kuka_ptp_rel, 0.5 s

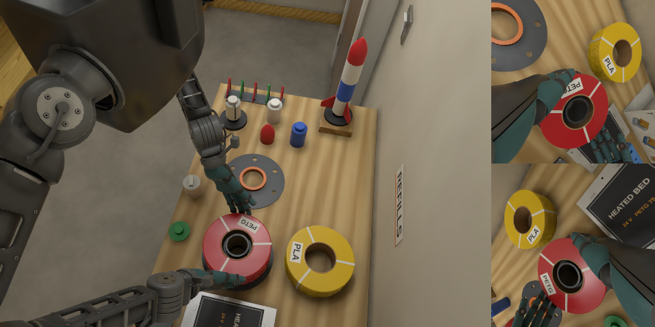R joints 43 79 -104 121 97 -12 75, 256 -175 149, -18 95 -27, 48 -15 -86, 31, tips 55 104 75, 27 143 97, 4 156 99, -17 144 98. L joints -38 8 -45 120 -20 -46 141, 231 -96 154, 40 -87 -28, -29 -41 87, 30, tips 55 -104 75, 26 -143 97, 4 -156 99, -17 -145 98. Torso joints 745. Base. Camera 441 -443 1026, -23 49 -84, 90 43 0

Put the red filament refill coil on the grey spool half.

R: PTP_REL {A1 -2.88, A2 -3.05, A3 0.66, A4 -4.16, A5 7.02, A6 2.17, A7 -8.53}
R: GRIP(15.0)
R: SET_ring({ring_x -0.7, ring_y -0.1, ring_z 0.3})
L: PTP_REL {A1 0.33, A2 -0.23, A3 1.01, A4 -3.80, A5 0.46, A6 3.49, A7 0.09}
L: GRIP(14.6)
L: SET_index({index_x 0.8, index_y 0.9, index_z 0.8})
L: SET_ring({ring_x -0.2, ring_y -1.2, ring_z -1.7})
